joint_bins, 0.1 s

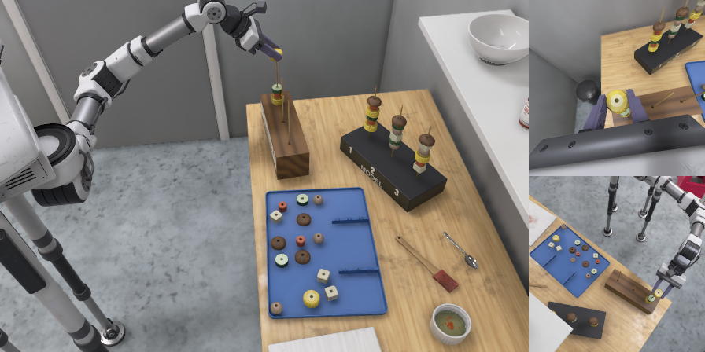R joints -62 86 64 87 95 71 0, 895 148 274, 65 -28 -71, -39 -92 0, 35. Torso joints 492. Base. Camera 277 -837 1044, 33 58 -74, 84 -54 -5

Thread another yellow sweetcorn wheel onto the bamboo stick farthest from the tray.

128 126 130 129 130 126 128 67 128 128 128 128
